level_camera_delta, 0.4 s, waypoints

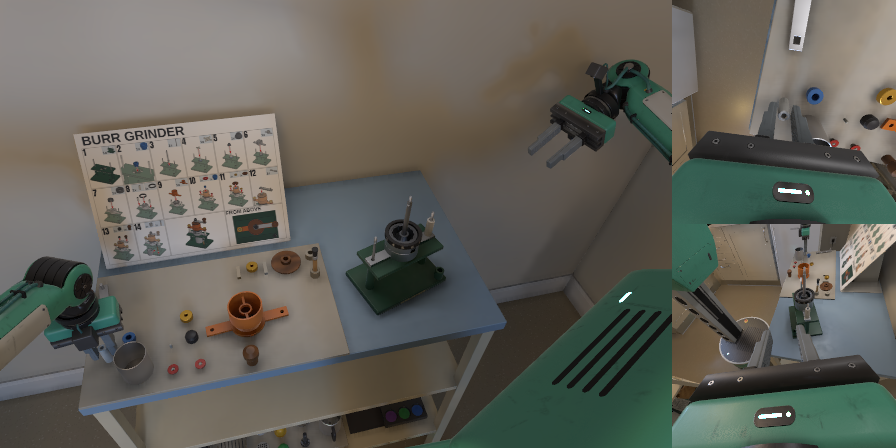R 415 537 728, -75 48 -46, -52 -1 85, 36. L -412 796 444, 0 100 0, 93 0 36, 21. Base. Camera 841, 2 71 70, 100 -3 0

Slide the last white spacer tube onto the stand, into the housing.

R500500500 L500490500500500500479 B500500500
